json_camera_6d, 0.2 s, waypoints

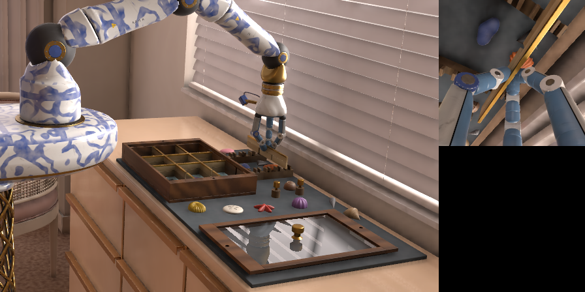R 133 0 1989, -7 96 27, 90 -6 44, 0, tips 0 -10 146, 5 5 146, -5 5 146. Base. Camera 614, 7 -96 -27
{"arm": {"position": [0.133, 0.000, 1.989], "rotation": [-0.436, -0.272, 0.858, 0.897, -0.062, 0.437], "gripper": 0.000, "thumb": [0.000, -0.010, 0.146], "index": [0.005, 0.005, 0.146], "middle": [-0.005, 0.005, 0.146]}, "base": [0.000, 0.000, 0.000]}

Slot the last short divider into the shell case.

{"arm": {"position": [0.125, -0.017, 1.974], "rotation": [-0.438, -0.271, 0.857, 0.897, -0.065, 0.438], "gripper": 0.036, "thumb": [0.000, 0.018, 0.127], "index": [-0.026, -0.015, 0.115], "middle": [0.026, -0.015, 0.115]}, "base": [0.000, 0.000, 0.000]}
